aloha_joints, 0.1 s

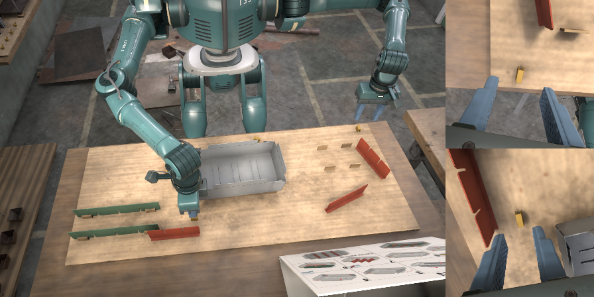R joints 80 17 -79 56 -103 91 -52, 598 -131 87, 1 0 -100, -100 0 -1, 29. L joints 112 94 -119 118 -95 84 -164, 332 436 91, 1 0 -100, -14 -99 0, 46. Torso joints 365. Base. Camera 979 -67 833, -60 3 -80, 9 100 -2
[1.958, 1.642, -2.080, 2.051, -1.657, 1.466, -2.867, 0.42, 1.399, 0.293, -1.380, 0.977, -1.792, 1.591, -0.903, 0.26, 0.365, 0.000, 0.000, 0.000]

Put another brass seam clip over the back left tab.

[1.957, 1.642, -2.081, 2.051, -1.657, 1.466, -2.867, 0.42, 1.382, 0.285, -1.388, 0.959, -1.800, 1.568, -0.919, 0.23, 0.365, 0.000, 0.000, 0.000]
